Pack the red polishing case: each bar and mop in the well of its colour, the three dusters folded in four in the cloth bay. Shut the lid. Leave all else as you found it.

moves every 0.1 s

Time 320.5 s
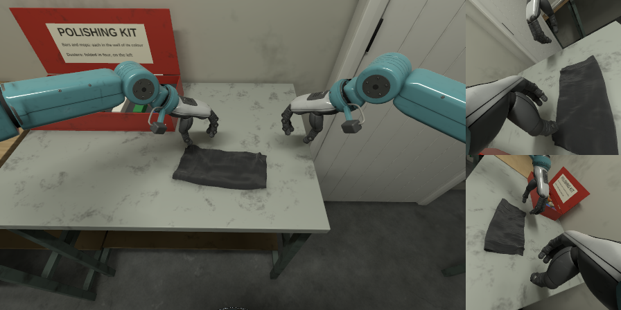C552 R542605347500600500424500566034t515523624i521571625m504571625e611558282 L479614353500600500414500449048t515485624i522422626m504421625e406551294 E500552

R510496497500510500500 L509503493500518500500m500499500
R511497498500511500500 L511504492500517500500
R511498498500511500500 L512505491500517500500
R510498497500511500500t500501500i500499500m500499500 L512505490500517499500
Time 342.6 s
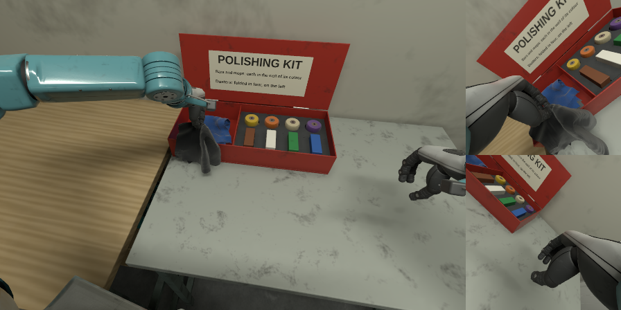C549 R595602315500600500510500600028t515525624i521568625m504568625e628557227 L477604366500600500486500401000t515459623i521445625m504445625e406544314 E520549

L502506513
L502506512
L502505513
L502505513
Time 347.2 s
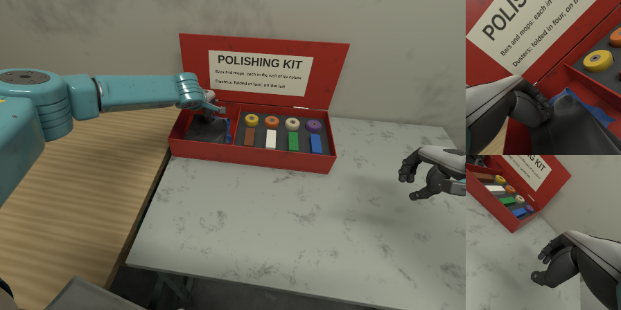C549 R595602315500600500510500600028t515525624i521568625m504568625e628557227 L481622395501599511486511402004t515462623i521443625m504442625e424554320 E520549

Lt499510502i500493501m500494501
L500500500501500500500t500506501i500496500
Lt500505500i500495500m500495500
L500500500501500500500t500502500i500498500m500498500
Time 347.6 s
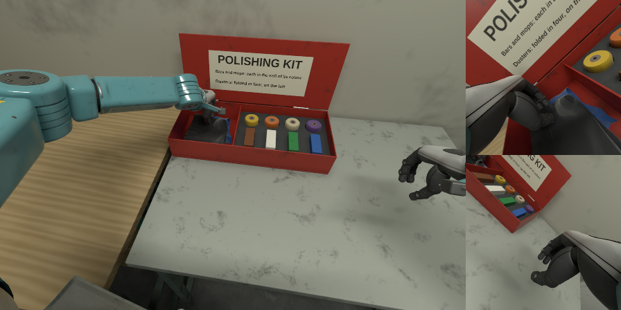C549 R595602315500600500510500600028t515525624i521568625m504568625e628557227 L481622395502599513486513402018t515470624i521437625m504437625e424554320 E520549

Lt500504500i500496500m500496500
L500499501501500500500
L500499501t500503500i500497500m500497500
hold
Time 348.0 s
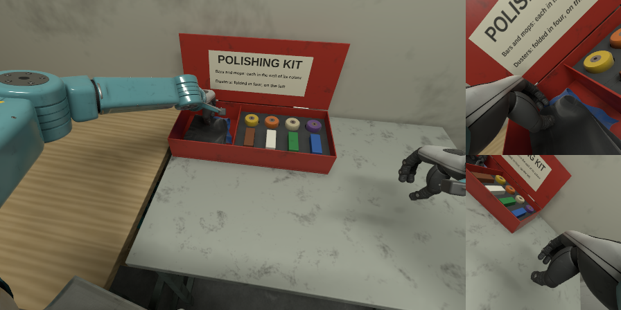C549 R595602315500600500510500600028t515525624i521568625m504568625e628557227 L481622395502599514486514402025t515473624i521433625m504433625e424555320 E520549

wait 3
L500498500
L500494500
L500489500
L499485499499500500500
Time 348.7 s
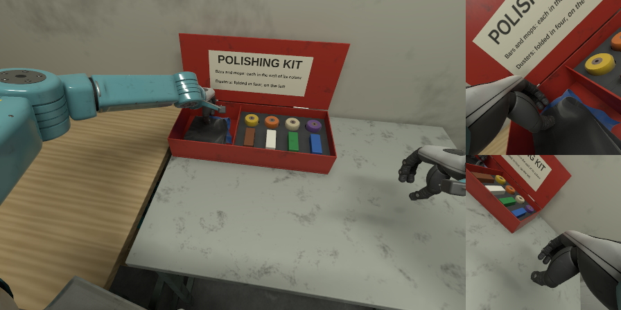C549 R595602315500600500510500600028t515525624i521568625m504568625e628557227 L481620395502599514486514402025t515473624i521433625m504433625e423554320 E520549

L499483498498500500500
L498481497498500500500
L496479494498500500500
L493476492497500501500e489483498
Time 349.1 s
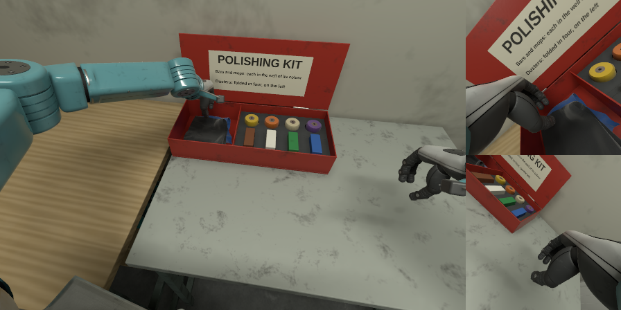C549 R595602315500600500510500600028t515525624i521568625m504568625e628557227 L480612394502599511486511402025t515473624i521433625m504433625e420550319 E520549

L492475490496500501500
L491475490496500501500
L492477490496500500500
L492479491497500500500
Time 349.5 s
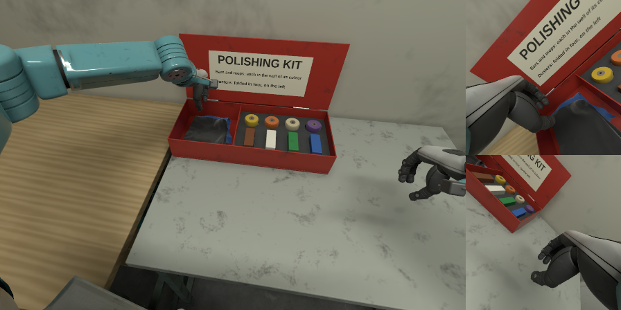C549 R595602316500600500510500600028t515525624i521568625m504568625e628557227 L477602390501600506486506401025t515473624i521433625m504433625e415544318 E520549

L494484492497500500500
L497489495
L499495498
hold
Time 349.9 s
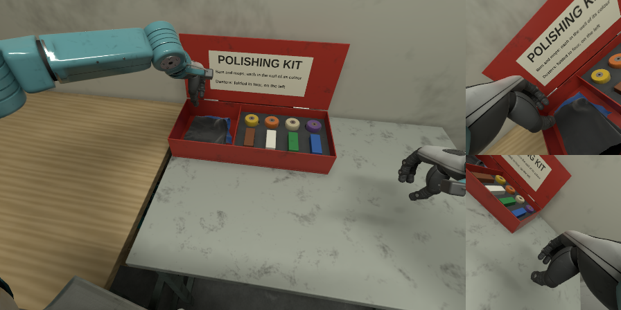C549 R595602316500600500510500600028t515525624i521568625m504568625e628557227 L475597387501600504486504401025t515473624i521433625m504433625e413542317 E520549

hold
L501497500502500500500t500501500i500499500
L503492500505500500500t500502500i500498500m500498500
L505486501509500499500
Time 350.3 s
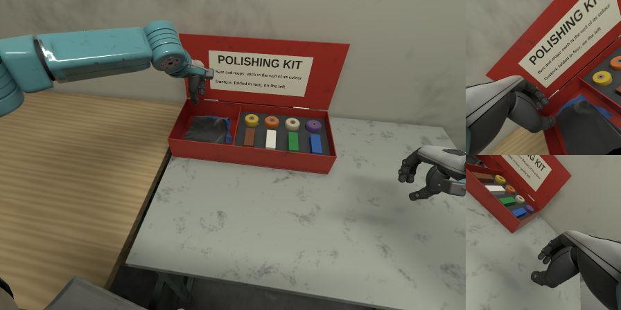C549 R595602316500600500510500600028t515525624i521568625m504568625e628557227 L476595387501600508486508401027t515474624i521432625m504432625e412541317 E520549

L508481501513500498500t500502500i500498500m500498500
L509477501515500498500
L510476501516500498500t500502500i500498500m500498500e496496498
L510476502516500498500
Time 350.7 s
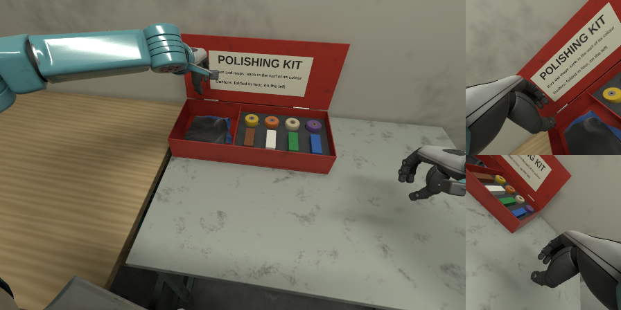C549 R595602316500600500510500600028t515525624i521568625m504568625e628557227 L480585389504595530487530406031t515476624i521430625m504430625e410541316 E520549

L510477504516500498500t500502500
L510480506515500498500i500499500m500499500
L510482508514500498500
L510483510512500498500
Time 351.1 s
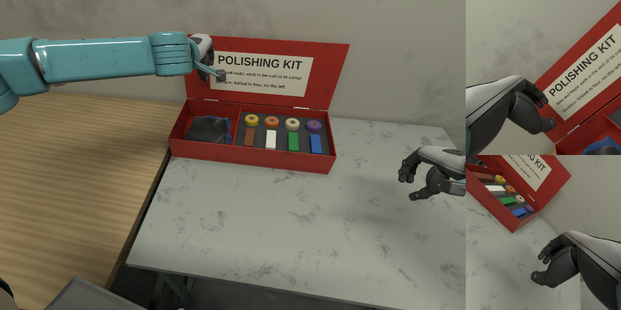C549 R595602316500600500510500600028t515525624i521568625m504568625e628557227 L484577392507587549488549414033t514477624i521429625m504429625e411541316 E520549

L509484512511500498500
L509486513510500499500
L509488514510500499500
L509488515510500499500e509500504
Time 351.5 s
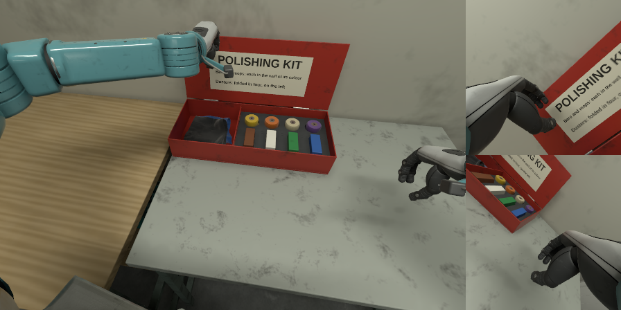C549 R595602316500600500510500600028t515525624i521568625m504568625e628557227 L488571398508579561489561422034t514477624i521429625m504429625e414542318 E520549

L509488515510500498500
L508488515509500499500
L508490514508500499500
L505492511507500499500
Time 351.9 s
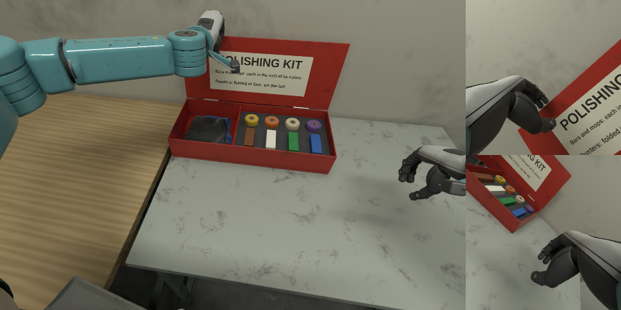C549 R595602315500600500510500600028t515525624i521568625m504568625e628557227 L491565405509571570490571430034t514477624i521429625m504429625e419543320 E520549

L504495507505500499500
hold
hold
L500500500
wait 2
L500500501
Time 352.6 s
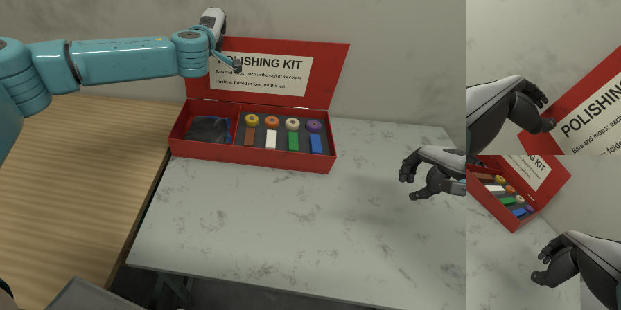C549 R595602315500600500510500600028t515525624i521568625m504568625e628557227 L492564406510568572490573432034t514477624i521429625m504429625e420543320 E520549

L500500504
L501500507
L502500509
L502499511
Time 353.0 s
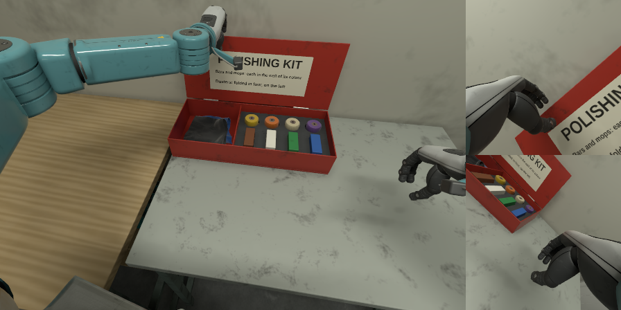C549 R595602315500600500510500600028t515525624i521568625m504568625e628557227 L492564409510568572490573432034t514477624i521429625m504429625e422543320 E520549

L501499512
L502500512
L502502511
L501506508
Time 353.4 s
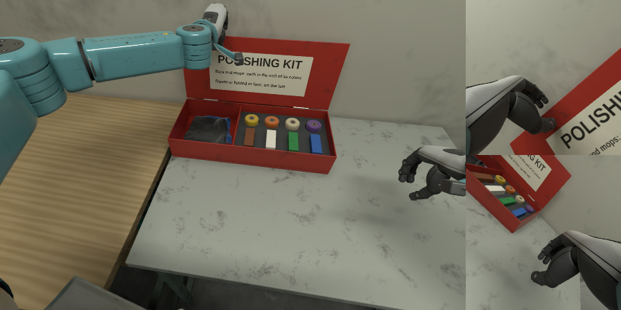C549 R595602315500600500510500600028t515525624i521568625m504568625e628557227 L493565414510569572490573432034t514477624i521429625m504429625e425544321 E520549

L500508504e504501501
L500510501
L501509500
L500511499
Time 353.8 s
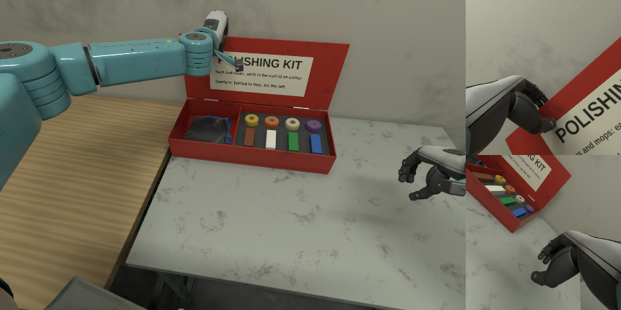C549 R595602316500600500510500600028t515525624i521568625m504568625e628557227 L493569415510568572490573432034t514477624i521429625m504429625e426545322 E520549

L500509499
L499507500
L500504500
L500502500
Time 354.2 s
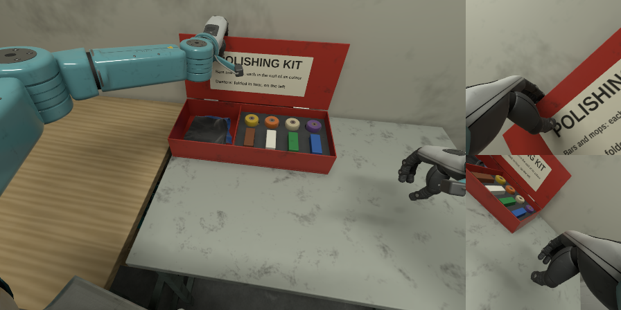C549 R595602315500600500510500600028t515525624i521568625m504568625e628557227 L493571414510568572490573432034t514477624i521429625m504429625e426547321 E520549

hold
hold
L500500499t501500500m500501500
L499499498t501498500i500502500m500503500
L499499496t501497500m500501500
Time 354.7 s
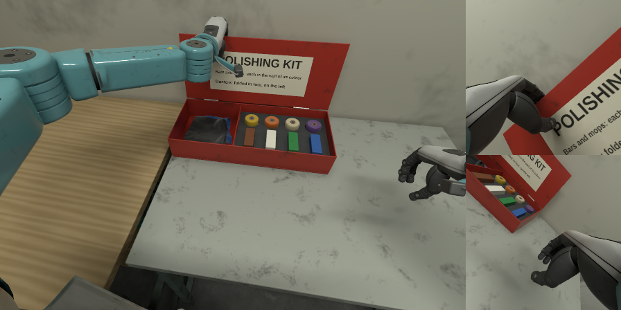C549 R595602316500600500510500600028t515525624i521568625m504568625e628557227 L493571414510568572490573432032t515477624i521430625m504430625e426547321 E520549

L499498494t501492499i500505499m500502499
L500498493t500497500i500504500m500504500
L499498492i500502500m500502500
L499499491t500495499i500504499m500503499
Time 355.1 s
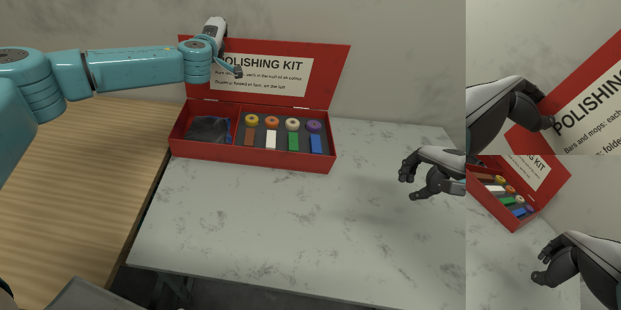C549 R595602316500600500510500600028t515525624i521568625m504568625e628557227 L492571411510568572490573432025t516473624i521432625m504433625e424547321 E520549

L499499491t500492498i500505499
L499499490t501487496i499508497m500503498
L499500489t501492497i500506498m500502499
L498500489t501494498i500505499m500502500e493497498
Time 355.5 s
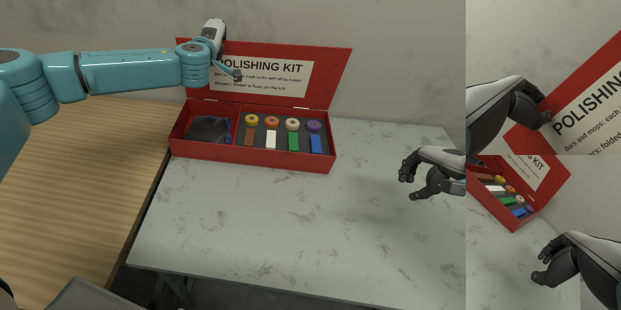C549 R595602316500600500510500600028t515525624i521568625m504568625e628557227 L492570406510568572491573432009t516461621i521439623m504436623e421547320 E520549

L498501490t500496499i500504499m500502500e493496498
L498500490
L498501489t500493498i500507498m500505499
L498501490
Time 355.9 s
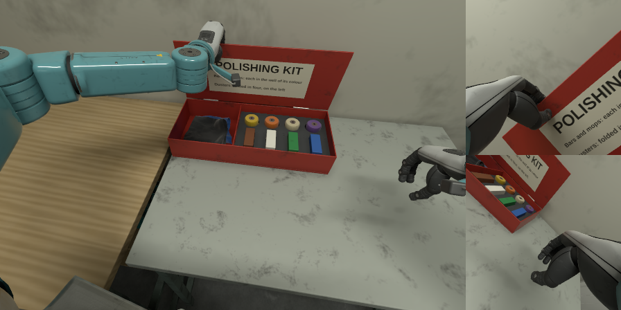C549 R595602315500600500510500600028t515525624i521568625m504568625e628557227 L491570402510568572490573432004t516459620i521441623m504439623e418546319 E520549

L499501491
L499501493t500493498i499506499m500503500
L499500495i499506499
Lt501492498i499507499m500503500
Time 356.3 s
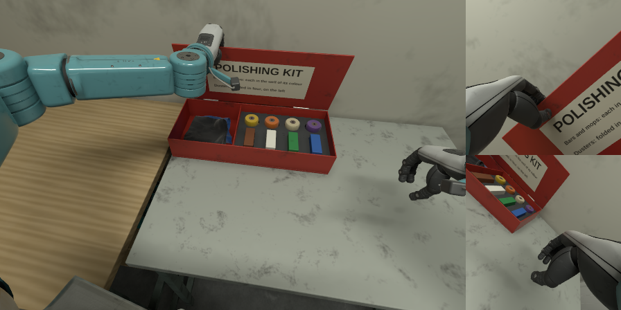C549 R595602315500600500510500600028t515525624i521568625m504568625e628557227 L491571399510569572490573432002t516459621i521442624m504441624e417546319 E520549

Lt501493498
L500500500t500495499i500505499
Lt500498500i500503499m500502500
Lt500501501i500502500m500500501
L500501500i500501500m500501500
L500501498t500499500i500501500m500500499
L499502495t500499499i500500499m500500499
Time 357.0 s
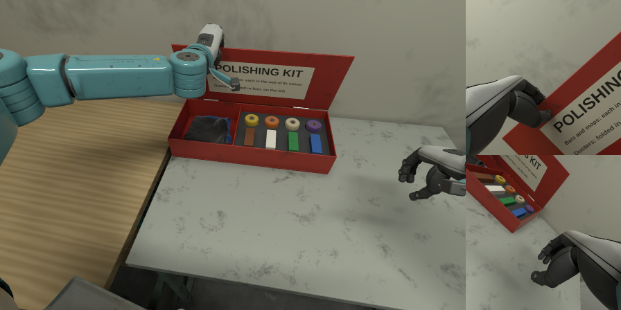C549 R595602315500600500510500600028t515525624i521568625m504568625e628557227 L491571399510569572490573432004t516461622i521442625m504441624e417546319 E520549

L498503491t500500499i500499499m500498499
L498503489t500499499i500500499m500500499
L498504488t500501500m500499500
L498505485t500502500i500498501m500498501
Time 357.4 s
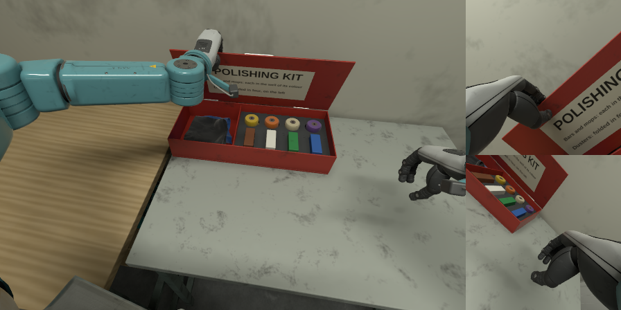C549 R595602315500600500510500600028t515525624i521568625m504568625e628557227 L490572394510568572491573432005t516461622i521441624m504440624e415547318 E520549

L498507482t500503500
L497508481t500502500i500499500e493501497
L497510481
L497511481
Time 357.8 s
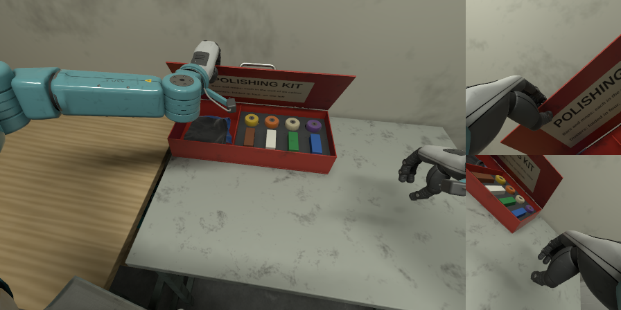C549 R595602315500600500510500600028t515525624i521568625m504568625e628557227 L489576386510568572491573432009t516464622i521440624m504439624e412548316 E520549

L498513481
L497514482
L497514483t501498499
L498515483
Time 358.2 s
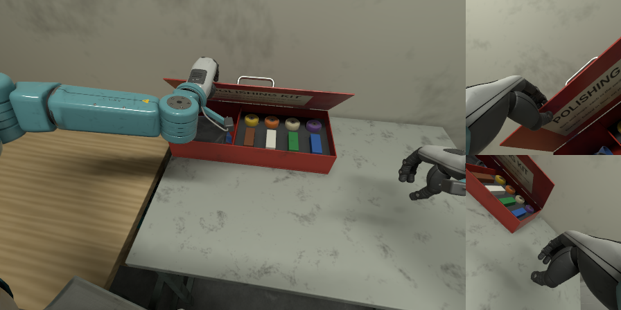C549 R595602315500600500510500600028t515525624i521568625m504568625e628557227 L488581378510568572491573432010t516464622i521440624m504439624e410551315 E520549

L498515484
L498516485t500497499e498505498
L498517486
L498518487
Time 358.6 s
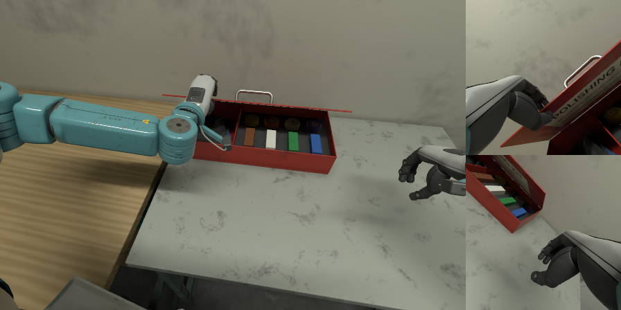C549 R595602315500600500510500600028t515525624i521568625m504568625e628557227 L487588372510568572491573432009t516464622i521440624m504439624e409554314 E520549

L499520488
L499520489t500496499
L499519490
L499518491
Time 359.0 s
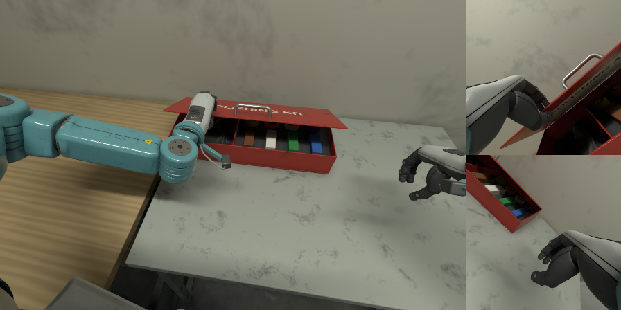C549 R595602315500600500510500600028t515525624i521568625m504568625e628557227 L486597367510568572490573432008t516463622i521440624m504439624e409559313 E520549

L499517493
L499515494e502504500
L499513495
L499512496
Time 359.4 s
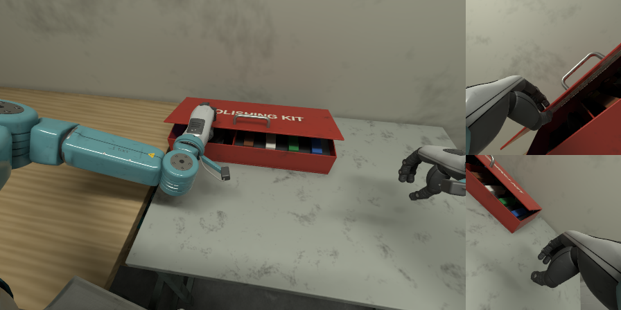C549 R595602315500600500510500600028t515525624i521568625m504568625e628557227 L486603365510568572490573432008t516463622i521440624m504439624e410562312 E520549

L499512497
L500510497
L500507498
L500504499
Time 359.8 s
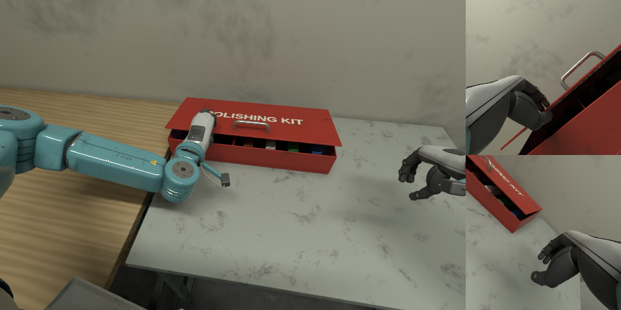C549 R595602315500600500510500600028t515525624i521568625m504568625e628557227 L486607364510568572491573432008t516463622i521440624m504439624e411564312 E520549

hold
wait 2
L500501499
L500502499
L499505498
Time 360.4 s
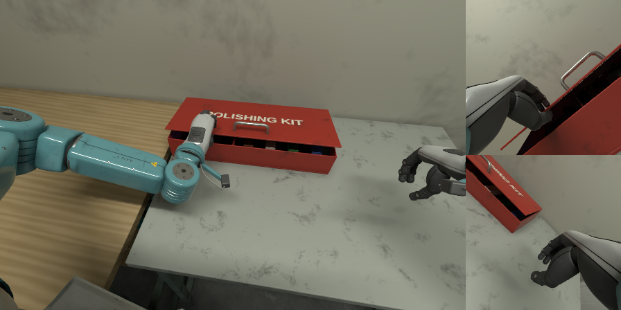C549 R595602315500600500510500600028t515525624i521568625m504568625e628557227 L486608364510568572491573432008t516463622i521440624m504439624e411565311 E520549

L499506497t501498500i500499501m500499500
L499505496
L500503495t501499499i500498500m500498499
L500501495t500499499
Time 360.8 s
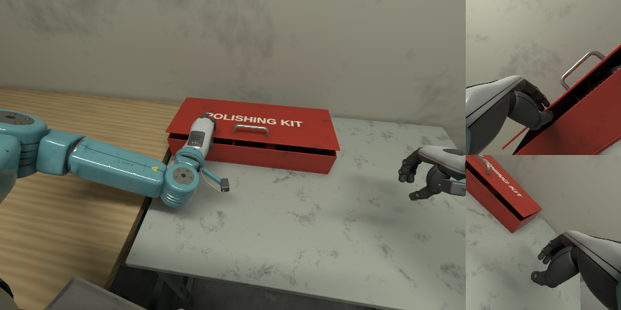C549 R595602315500600500510500600028t515525624i521568625m504568625e628557227 L486610363510568572491573432010t517463622i521438625m504438624e411566311 E520549

L500500495m500499500
L499500495t500504501i500497500m500497501
L499500495t499508502i500496501m500496501
L499500495t499511502i500495501m500496501
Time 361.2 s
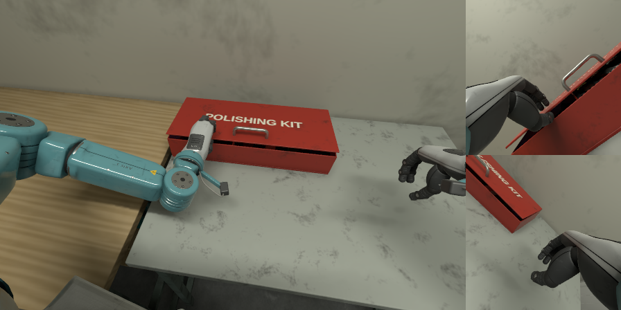C549 R595602315500600500510500600028t515525624i521568625m504568625e628557227 L485610361510568572491573432018t516468623i521435625m504435624e411567311 E520549

L499500495t499510502m500497501
L499503495t499512502i500496501m500496501
L499503497t499506501i500497500m500498500
L500502498t500502500i500497500m500497500
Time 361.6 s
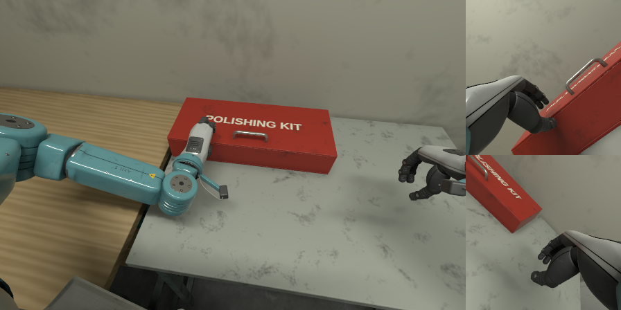C549 R595602315500600500510500600028t515525624i521568625m504568625e628557227 L485611359510568572491573432034t515479625i521430626m504430625e410567310 E520549

L500501498t500499500
hold
Lt500499500
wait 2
Rt500499500 L499498499i500499500m500499500
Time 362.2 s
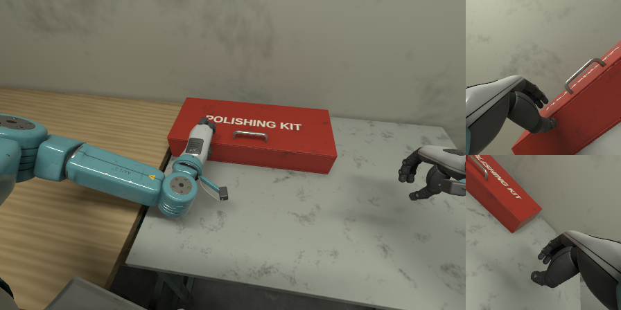C549 R595602315500600500510500600028t515525624i521568625m504568625e628557227 L485611358510568572490573432034t515478625i521429625m504429625e410568310 E520549

Rt500497500i500503500m500503500 L499496498499501500500t500501500i500498500m500498500
L498493496497501500500t500503500i500497500m500497500e496492501
L497491493496500501500t500502500i500499500m500499500
Rt500496500i500503500m500503500 L496489492496500501500t500504500i500496500m500496500
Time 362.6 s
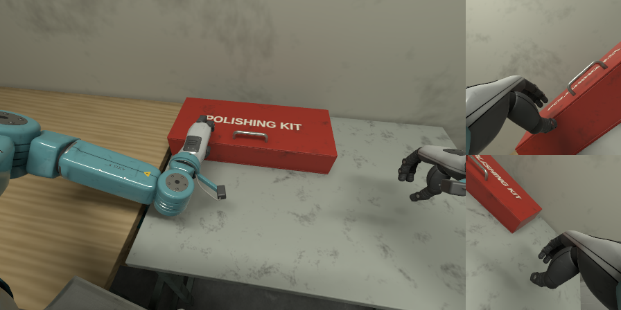C549 R595602315500600500510500600033t515523624i521571625m504571625e628557227 L484608357510571570490571430038t515480625i521426626m504426625e409565310 E520549

Rt500498500i500502500 L495489492496500501500t500502500i500499500m500499500
Rt500495500i500505500m500505500 L494488493496500500500t500505500i500495500m500495500
Rt500498500i500502500m500502500 L493489493496500500500t500501500i500499500m500499500
Rt500494500i500505500m500505500 L492490493495500501500t500506500i500494500m500494500
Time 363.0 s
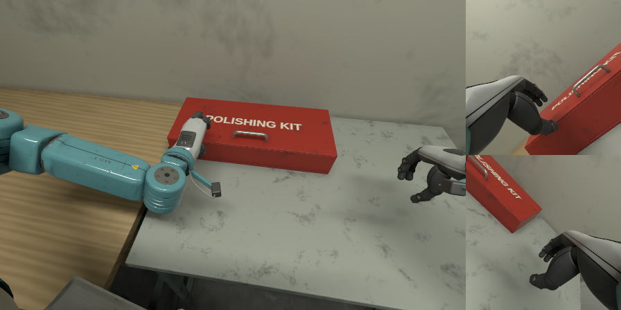C549 R595602315500600500510500600040t515519624i521575625m504575625e628557227 L482604354510574566489567426045t515483625i521423626m504423625e405562309 E520549

Rt500498500i500501500m500501500 L491491494495501501500t500501500i500499500m500499500
Rt500494500i500506500m500506500 L491492496494501501500t500507500i500494500m500494500
Rt500498500i500502500m500502500 L490493496494501501500t500502500i500499500m500499500
Rt500493500i500507500m500507500 L490493496494501501500t500507500i500493500m500494500
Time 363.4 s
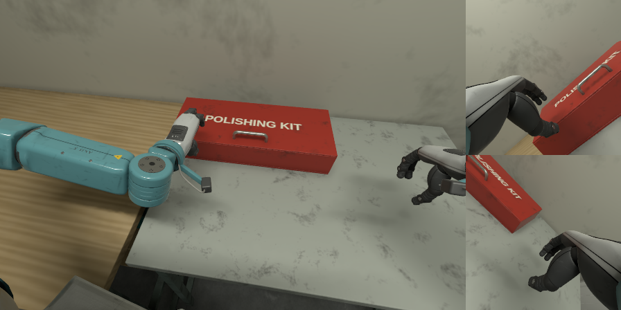C549 R595602315500600500510500600050t515514624i521580625m504580626e628557227 L478601351509580559487560421055t515488625i521418626m504418625e399557307 E520549

Rt500498500i500501500m500501500 L489493496494501501500t500502500i500498500m500498500
Rt500493500i500506500m500506500 L488493496494501501500t500506500i500493500m500493500
Rt501498500i500502500m500502500 L488494497494501502500t500503500i500497500m500497500
Rt501493500i500507500m500507500 L488494497494501502500t501506500i500494500m500494500
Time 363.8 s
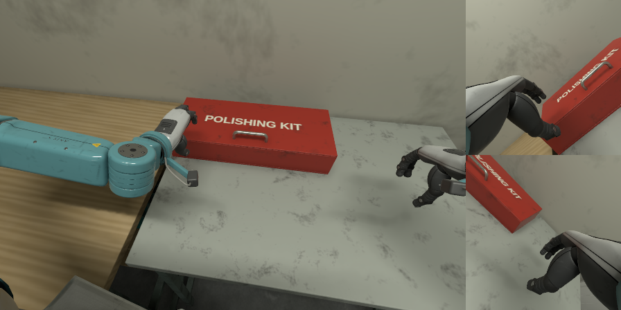C549 R595602315500600500510500600060t515509625i521584626m504584626e628557227 L473598349508585552485552416065t515493625i521413626m504413626e394553303 E520549

Rt500498500i500502500m500502500 L488494497494501501500
Rt500493500i500507500m500507500 L487494497494501501500t500506500i500495500m500494500
Rt500497500i500502500m500503500 L487494496493501501500i500496500
Rt500493500i500507500m500507500 L488494496493501501500t500505500i500495500m500495500
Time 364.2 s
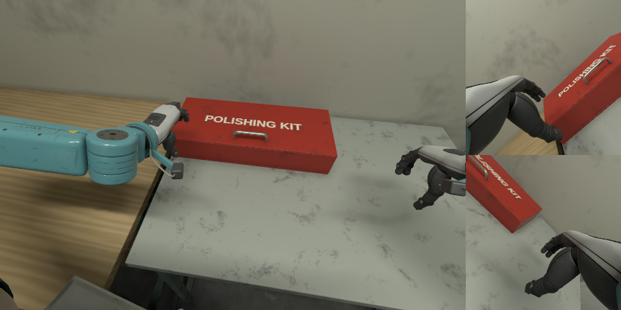C549 R595602315500600500510500600071t515504625i521590626m504590626e628557227 L468596347508590544483544412077t515499625i521407626m504407626e388549298 E520549

Rt500497500i500503500m500503500 L488494497494501501500t500504500i500496500m501496500
Rt500493500i500507500m500507500 L487494497494501501500t500505500i500496500m501495500
Rt500497500i500503500m500503500 L487494497494501501500t500504500i500496500m500496500
Rt500494500i500506500m500506500 L488494497494501502500t500504500i500496500m500496500
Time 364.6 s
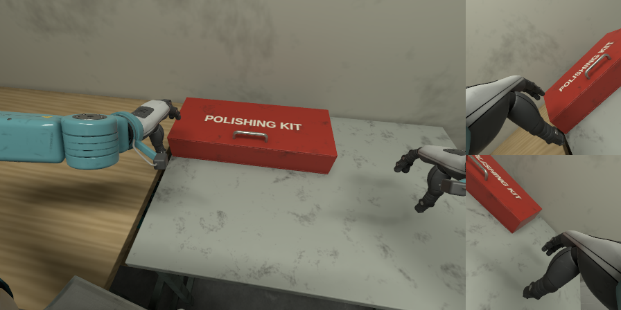C549 R595602315500600500510500600084t515497625i521597626m504596626e628557227 L463593346507593535481536409088t515505625i521402626m504402626e383545292 E520549

L488494496494501502500t500504499i500496500m500496500
Rt500494499i500505499m500506499 L488494496494501501500i500497499m500496500
Rm500504500 L488494497494501501500t500504499i500497499m500496500
Rt500495499i500505499m500505500 L488494497494501501500i500497499m500496500
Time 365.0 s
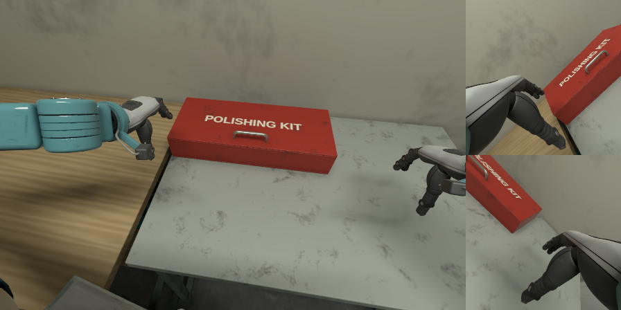C549 R595602315500600500510500600095t515492624i521602625m504602625e628557227 L458591344506596527479528406095t515509624i521400626m504397626e379542287 E520549

Rt500498500i500502500m500502500 L488495497494501501500t501503499
Rt500497499i500503499m500503499 L491496498495501501500i500496498
Rm500502500 L495497499i500497499
L498499500499500500500t500501500
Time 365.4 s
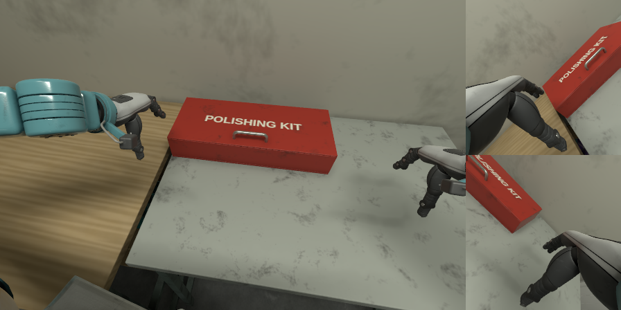C549 R595602315500600500510500600096t515488623i521603625m504606625e628557227 L454589342505598521477521405096t515512623i521397625m504394626e377541283 E520549

Ri500503499
L500500500
Lm500499500
hold
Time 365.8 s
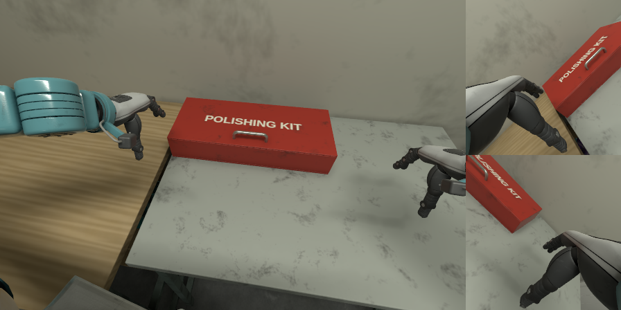C549 R595602315500600500510500600096t515487623i521604625m504606625e628557227 L454589342505598520477521405096t515512623i521394624m504394626e377541283 E520549

hold
hold
hold
hold
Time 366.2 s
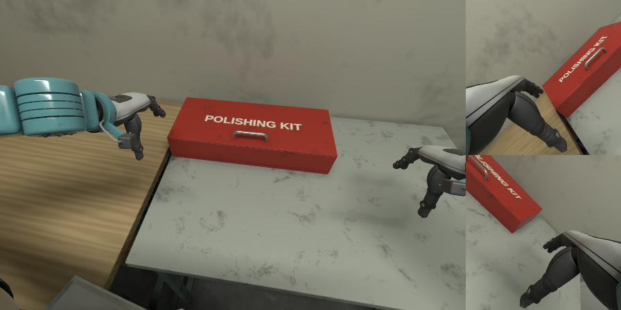C549 R595602315500600500510500600096t515487623i521605625m504606625e628557227 L454589342505598520477521405096t515512623i521394624m504394626e377541283 E520549

hold
hold
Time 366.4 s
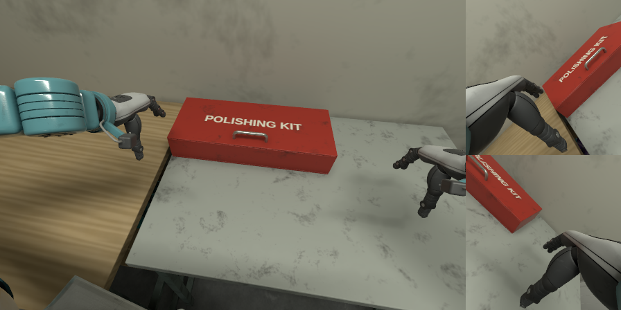C549 R595602315500600500510500600096t515487623i521605625m504606625e628557227 L454589342505598520477521405096t515512623i521394624m504394626e377541283 E520549

hold
hold
hold
hold
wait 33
done
